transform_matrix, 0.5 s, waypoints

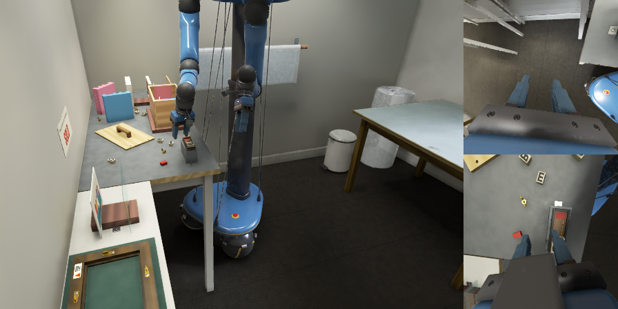R 472 119 129, -5 -29 -95, -97 25 -3, 44. L 381 392 210, 43 25 -87, -46 -77 -45, 44. Base. Camera 1269 1083 717, -67 -56 -49, -65 76 2
right matrix: -0.245 -0.968 -0.047 0.472 -0.923 0.248 -0.293 0.119 0.295 -0.028 -0.955 0.129; gripper: 0.044
left matrix: 0.778 -0.458 0.431 0.381 -0.591 -0.767 0.252 0.392 0.215 -0.450 -0.867 0.210; gripper: 0.044
base: 0.000 0.000 0.000

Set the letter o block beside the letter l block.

right matrix: 0.276 -0.938 0.210 0.537 -0.919 -0.322 -0.228 0.062 0.281 -0.130 -0.951 0.126
